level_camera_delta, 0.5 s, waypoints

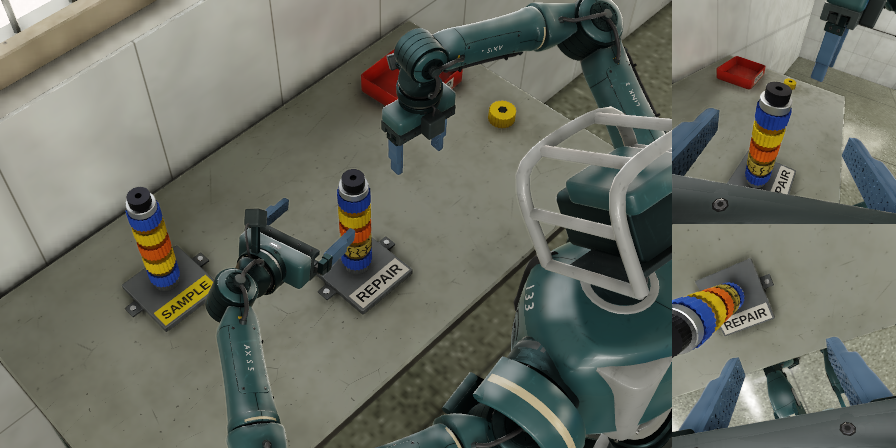R 83 1101 1002, 0 100 0, 81 0 59, 73. L -81 1095 862, 52 27 81, 85 -1 -53, 110. Base. Camera 1375, -3 79 62, 100 4 0

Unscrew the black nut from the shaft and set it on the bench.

R397493474500548501481 L500500500 B500500500
